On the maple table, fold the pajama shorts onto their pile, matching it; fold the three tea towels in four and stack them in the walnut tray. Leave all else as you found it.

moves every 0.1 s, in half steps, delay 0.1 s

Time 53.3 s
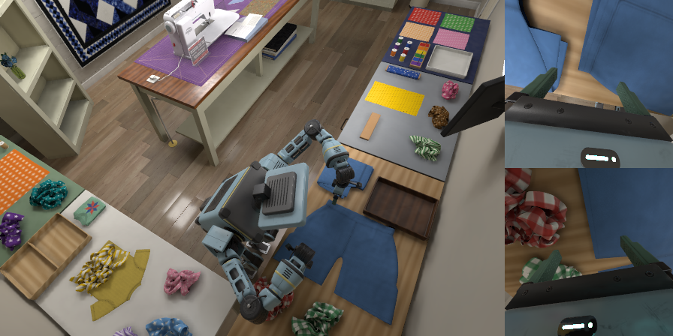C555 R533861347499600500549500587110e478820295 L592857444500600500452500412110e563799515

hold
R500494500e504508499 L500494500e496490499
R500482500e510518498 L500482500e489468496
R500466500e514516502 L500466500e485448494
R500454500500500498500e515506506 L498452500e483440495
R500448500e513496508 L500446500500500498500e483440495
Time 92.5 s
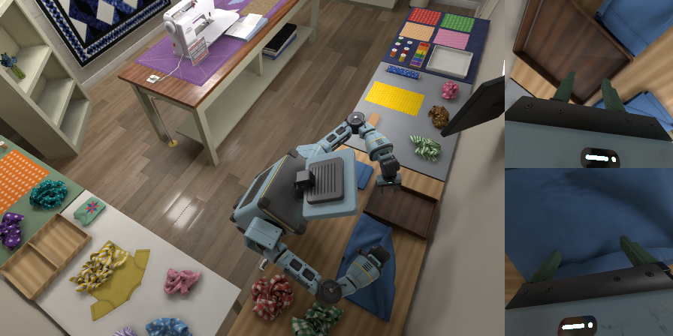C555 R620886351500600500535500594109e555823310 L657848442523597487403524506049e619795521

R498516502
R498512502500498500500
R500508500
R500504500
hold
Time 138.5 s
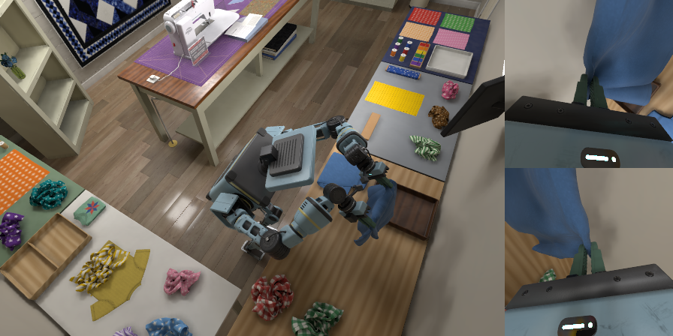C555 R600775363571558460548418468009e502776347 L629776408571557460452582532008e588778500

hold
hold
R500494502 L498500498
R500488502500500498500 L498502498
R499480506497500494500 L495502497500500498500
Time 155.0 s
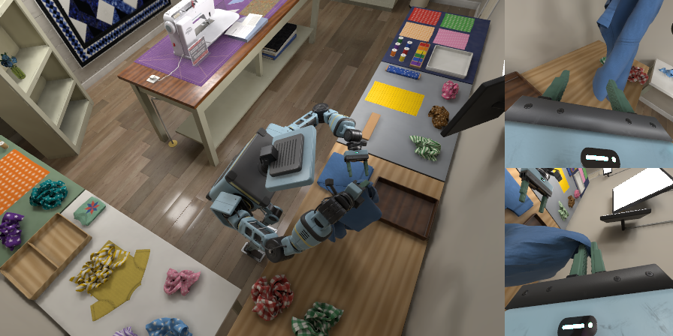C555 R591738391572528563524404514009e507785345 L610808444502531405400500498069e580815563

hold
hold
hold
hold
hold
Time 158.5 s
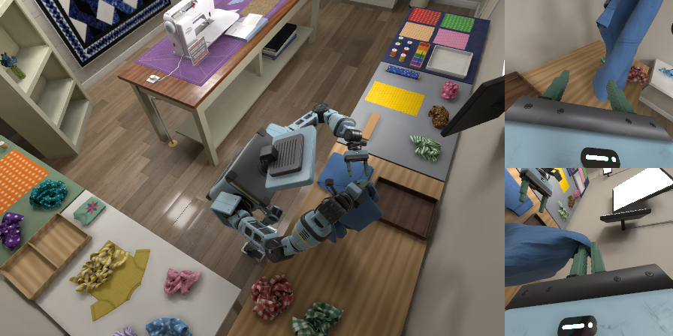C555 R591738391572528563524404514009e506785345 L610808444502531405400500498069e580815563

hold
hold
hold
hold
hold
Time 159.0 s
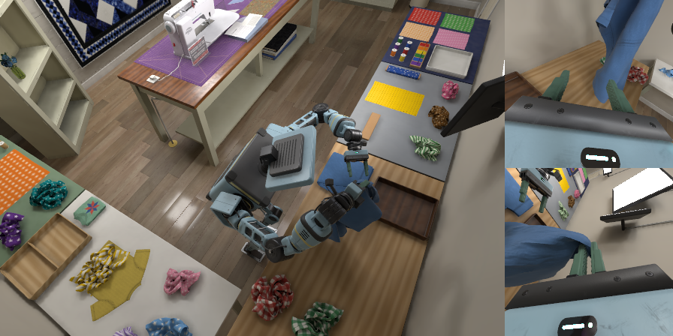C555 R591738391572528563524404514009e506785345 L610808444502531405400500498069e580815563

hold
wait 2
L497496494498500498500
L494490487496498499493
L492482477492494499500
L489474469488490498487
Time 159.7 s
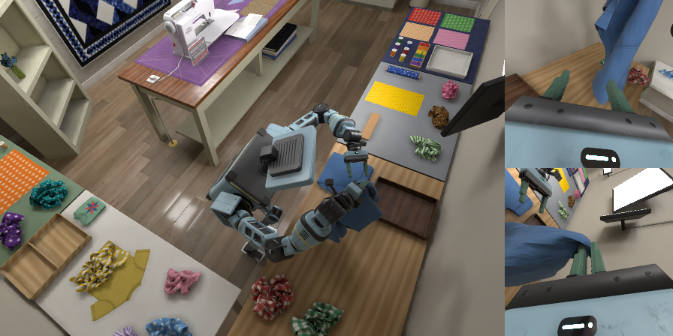C555 R591738391572528563524404514009e506785345 L610807442503529404400500497063e580815563

L486468462486490498500
L485464456484490499494
L484464452482488499500
L482464450481490497494
L482468450484492499500
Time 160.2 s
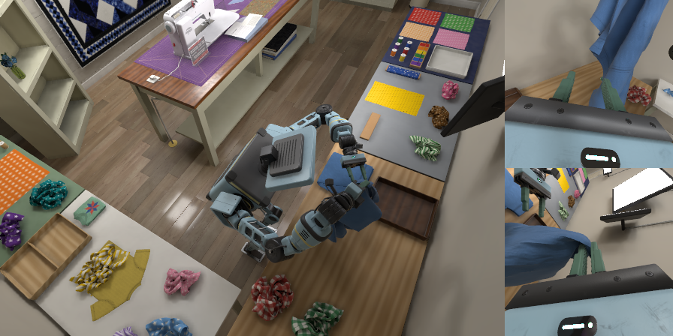C555 R591738391572528563524404514009e507785345 L606798430514514402401501486044e584813558

L484474452486492500500
L487478457488494500500
L490484463492496499500e520504460
L495492466e517500465
L499498466
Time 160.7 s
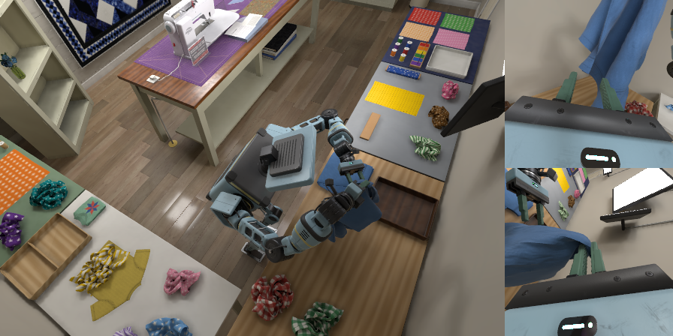C555 R591738391572528563525404514009e507785345 L602792418519504402402500481044e590812547

L503502465
L505502465
L507502465
L508500464
L509500466
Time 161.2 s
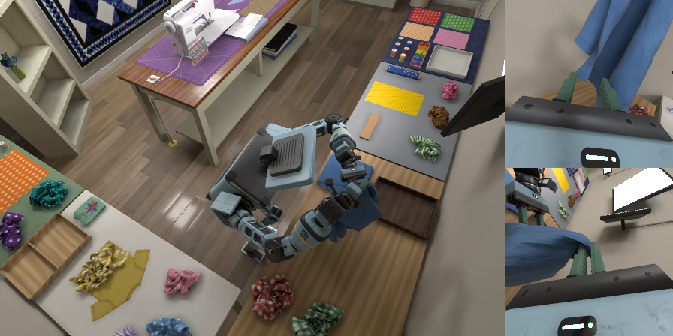C555 R591738391572528563524404514009e506785345 L603792409519504402402500481044e594813538

L509502468
L508502472
L508502476
L508500485
L505500491
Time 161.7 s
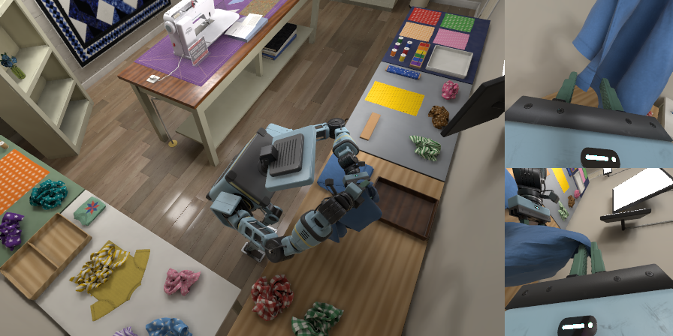C555 R591738391572528563524404514009e506785345 L606793401519504402402500481044e597813529

L501500496
hold
hold
hold
hold
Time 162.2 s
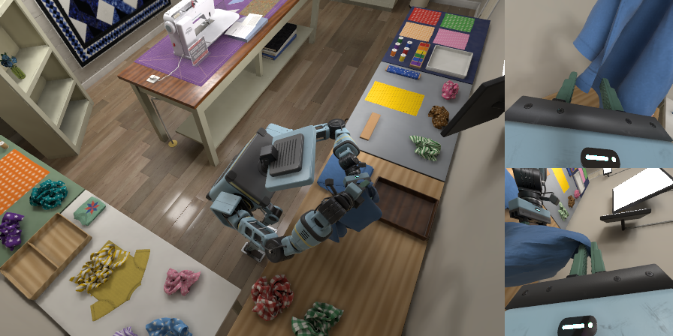C555 R591738391572528563524404514009e506785345 L606793400519504402402500481044e597813528

hold
L498500502
hold
hold
hold
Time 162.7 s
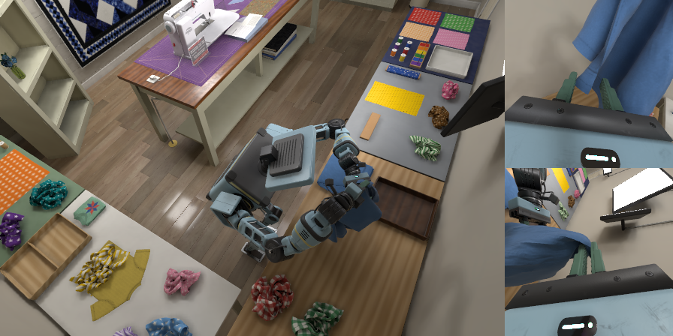C555 R591738391572528563524404514009e506785345 L606793400519504402402500481044e597813528

hold
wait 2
L502500498500500500491
L501500494500500500478
L501500492
L501500492500500500481
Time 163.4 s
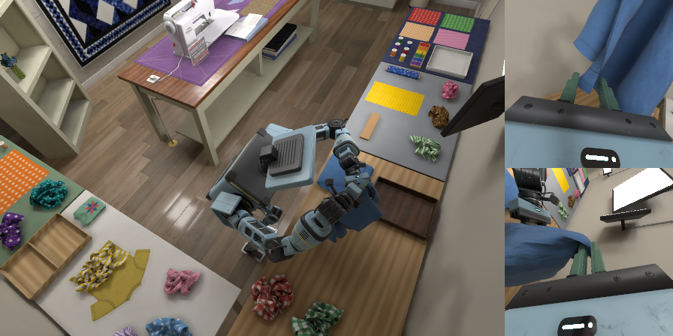C555 R591738391572528563524404514009e506785345 L606793400519504402402500481028e597813528

L501500494
L501500496500500500497
hold
L500500500500500500505
L500500500500500500495
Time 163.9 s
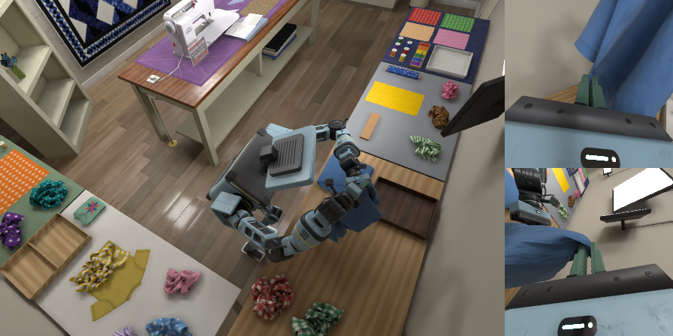C555 R591738391572528563524404514009e506785345 L606793398519504402402500481004e597814526

hold
hold
hold
hold
hold
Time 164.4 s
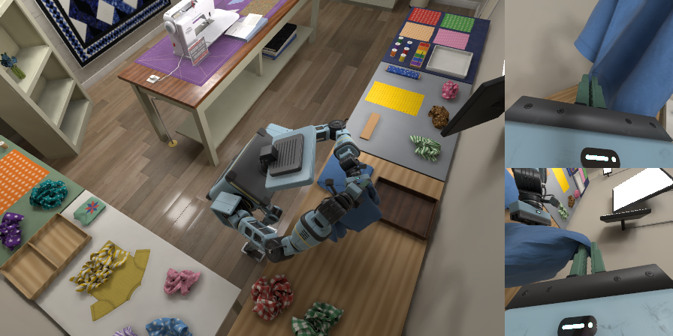C555 R591738391572528563524404514009e506785345 L606793398519504402402500481003e597814526

hold
hold
hold
hold
hold
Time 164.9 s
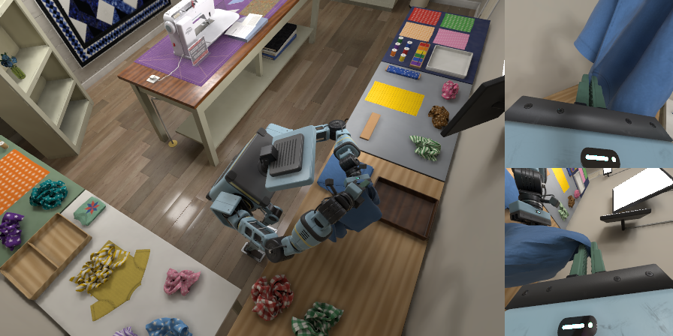C555 R591738391572528563524404514009e506785345 L606793398519504402402500481003e597814526

hold
hold
hold
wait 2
L500498502499500496500
R498500500 L503494506501500494500
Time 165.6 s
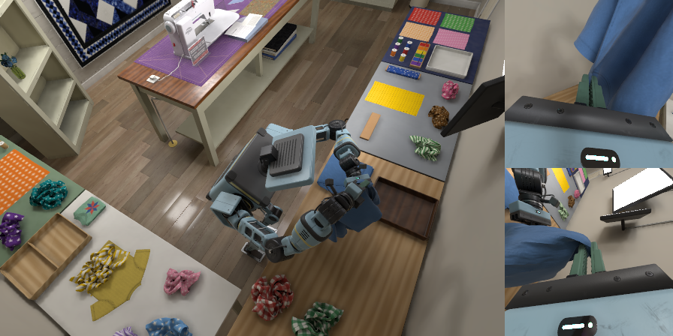C555 R591738391572528563524404514009e506785345 L606793398519504402402500481003e597814526

R498502498500502500500 L506492513504498489500
R498504498500504500500 L509488519505498483500
R497504496500506500500 L510484523506498477500
R497504496500506502500 L512480524506498475500e490464528
R497506496500506502500 L513478528508498472500e486460529
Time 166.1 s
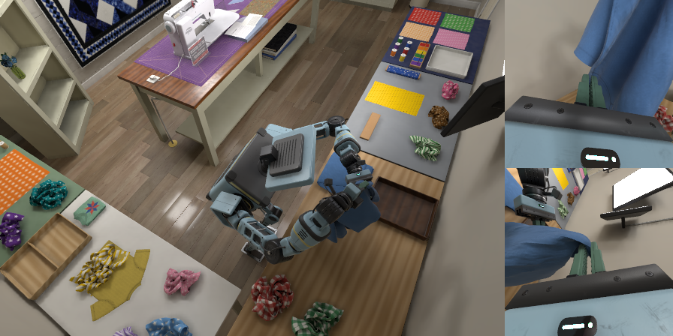C555 R591739391575529560526404514009e505785344 L609789403521505402404518480003e595807531

R495508495498506500500 L513476530509496470500
R495508495498506502500 L515478530511496468500
R495504495500506502500 L513474528511498466500
R495508495500506502500 L512474526511498466500
R497510494500508500500 L512476524511498468500
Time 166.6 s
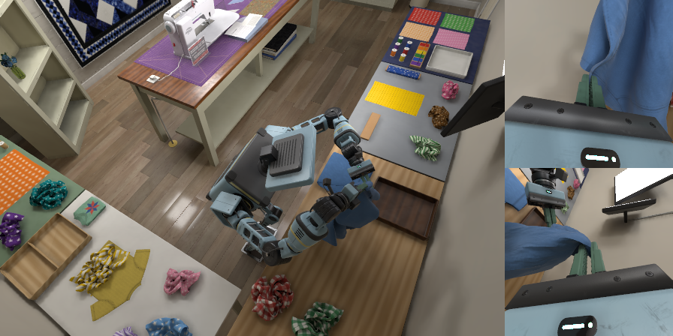C555 R590741389577530556527405513009e504786342 L612783411525507403413545480003e592800537

R497510494500508500500 L509476519511498470500
R495510497498506502500 L506476515512500472500
R495508495498506502500 L504476512510500472500
R495510497500506500500 L504474510510500472500
R497514496500506500500 L501474508510500472500
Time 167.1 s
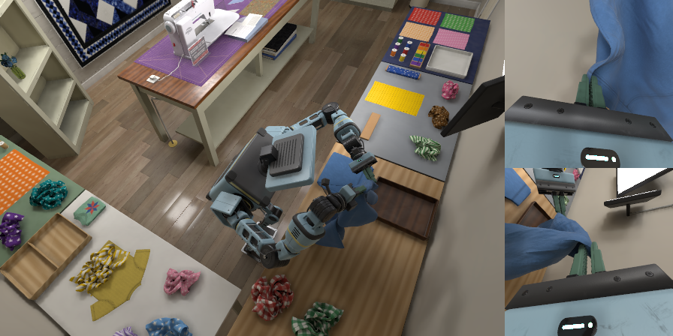C555 R589744388580531551529405512009e501787339 L614777415528509404429568486003e589794541

R497516494500506502500 L501472506509500470500
R495518493500508502500 L501472508511500468500
R495522495500508502500 L501468508511500468500
R495522495498508502500 L501466508511502468500
R495522495498508502500 L501466508513502468500
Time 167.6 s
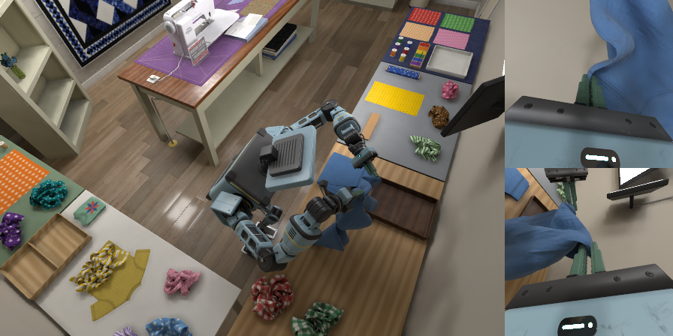C555 R588749386583533544531406511009e498790336 L615768417530511405454588495003e587788541

R495524495500508502500 L501466508513502466500e499492494
R495526495500508500500 L501466506513500466500e501494492
R495526493500510500500 L503468506511500468500
R495526495500510502500 L499466504511502468500
R495526495500508502500 L499466506511502468500e504498489
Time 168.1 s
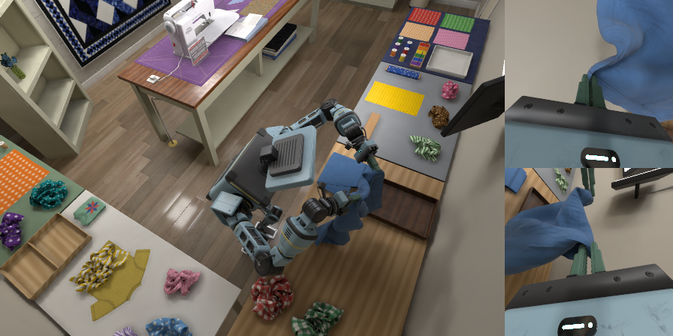C555 R586756385587534537533406508009e494793332 L615759419533512406483598507003e587786540

R495526495500506500500 L501466506511502468500
R497526492500508500500 L503470506511502470500
R497524494500508500500 L499472504512502472500
R495520497500506500500 L499474504510502474500
R495520495500506500500 L501474504508502476500e500494490
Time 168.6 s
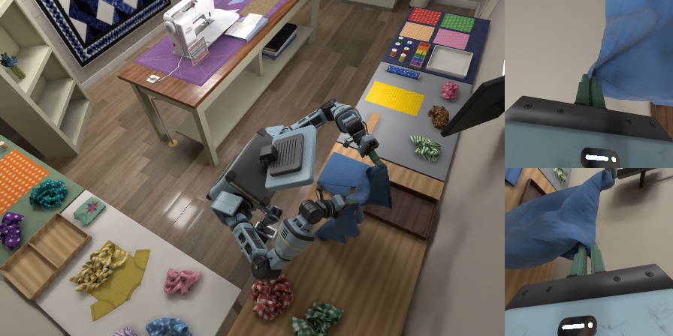C555 R586762383589534531534406506009e492795330 L615752420534513407508598517003e587784538

R497520496500506502500 L501476504507500481500e506502485
R499518496500506502500 L501480504507500483500
R498512498 L500484502506502485500
R498510498500502500500 L500486502504502487500
R498506498500502500500 L500490502503500491500
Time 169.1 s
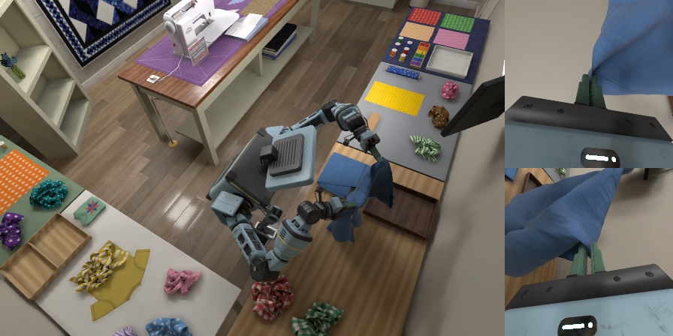C555 R585767382590534527535406504009e490798328 L615746421535514407525594523003e587783535

R500506498500502500500 L498494500501500494500
hold
L500498500
hold
hold
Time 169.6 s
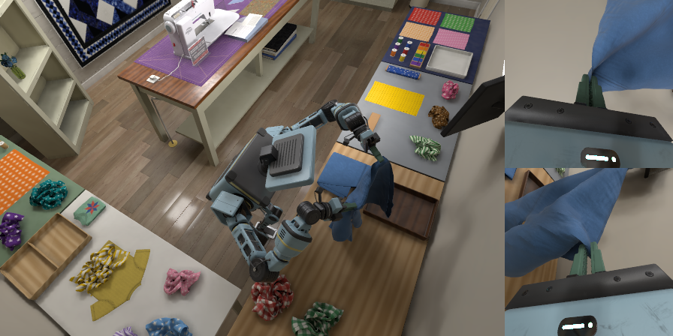C555 R585768382590534526535406504009e490798328 L615746421535513407527593524003e587783535

hold
R498500500500500498510
R498500500500500498527 L500498500
R496502499 L498494498
R496502499500500500518 L498492498
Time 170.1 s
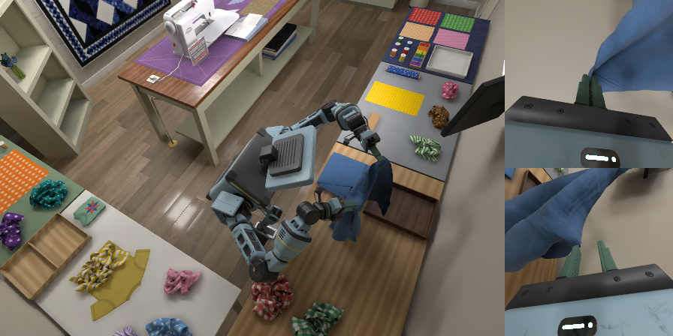C555 R585768382590534526534406504036e489798328 L615746421535514407527593524003e587783535

R494502499e494494499 L498490498
R492502499e489496496 L498490498
R485504494 L497488496
R478506489500500500503 L495486493
R467512483 L494486489
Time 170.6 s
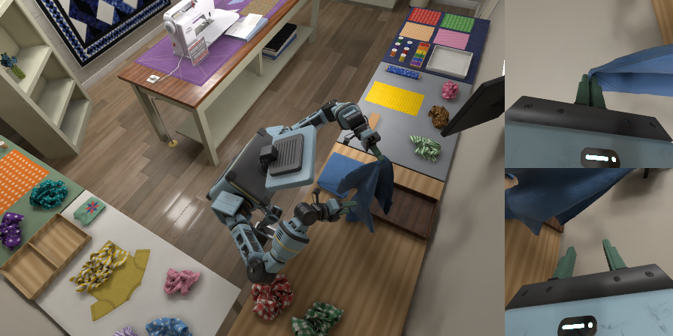C555 R581769381590534526534406504053e486799326 L614743420535514407527593524003e587781533

R456514479502502500500 L492482489502500498500
R447516474 L490480487
R445518472502500498500 L489480483500502498500
R447522472502500498500 L491480481499502496500
R451524473504500499500 L491478481
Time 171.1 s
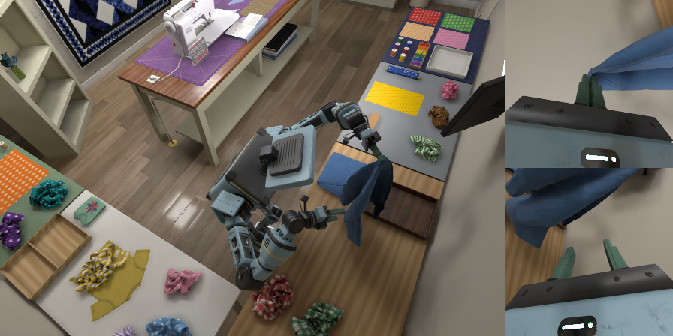C555 R568774374591532526532405502053e471805320 L612738416535514407529592525003e587778528

R458524476 L489476482499500496500
R466524479502500500500 L487476480501502496500e503494467
R475528484504500499500 L488476478e506500461
R484536486504500499500 L490478477500502498500
R488544488504498499500 L489478480499502496500
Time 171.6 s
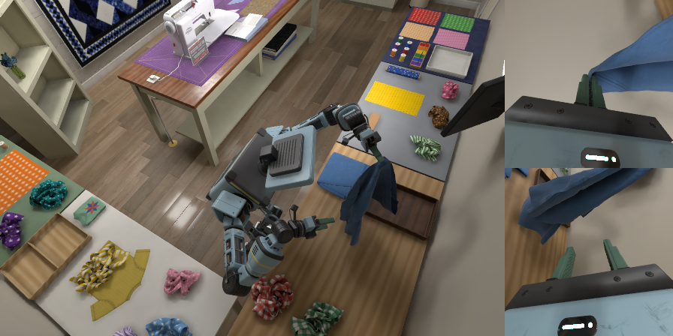C555 R560781368591530527532405499053e458811318 L609732410534514407532591525003e587776519

R488548490506498497500e449520498 L487478482
R486552490506498497500e445524499 L487480482501502496500
R486556490506498499497e452524502 L489480480
R491556491506498499500e456522503 L491482481
R493554493506498497500e456516505 L492484485500500498500
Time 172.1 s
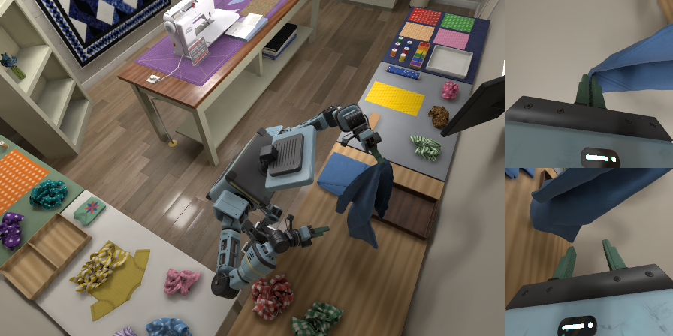C555 R557794366592527530530405495050e448816318 L606727405533514407534590526003e585772514

R493548495504498497500 L494486489
R493540495504498499500 L494488491500502498500
R495528497 L497492494
R498518498502500500500 L497496496500500498500
R500510500
